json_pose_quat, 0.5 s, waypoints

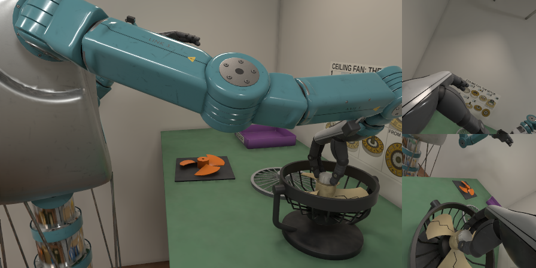R 509 -442 150, 1 0 -100, 20 98 0, 24, tips 16 28 124, 23 67 125, 6 67 125. L 460 97 431, 10 -96 -26, -98 -5 -19, 96, tips 15 12 123, 21 -106 124, 4 -106 125. Base. Camera -30 -788 431, 51 81 -30, 84 -54 -2
{"right": {"position": [0.509, -0.442, 0.150], "rotation": [0.005, 0.100, 0.995, 0.000], "gripper": 0.024, "thumb": [0.016, 0.028, 0.124], "index": [0.023, 0.067, 0.125], "middle": [0.006, 0.067, 0.125]}, "left": {"position": [0.460, 0.097, 0.431], "rotation": [0.360, 0.533, -0.589, 0.489], "gripper": 0.096, "thumb": [0.015, 0.012, 0.123], "index": [0.021, -0.106, 0.124], "middle": [0.004, -0.106, 0.125]}, "base": [0.000, 0.000, 0.000]}

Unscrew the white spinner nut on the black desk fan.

{"right": {"position": [0.510, -0.440, 0.150], "rotation": [0.005, 0.257, 0.966, -0.002], "gripper": 0.029, "thumb": [0.017, 0.025, 0.124], "index": [0.024, 0.070, 0.125], "middle": [0.006, 0.070, 0.125]}}
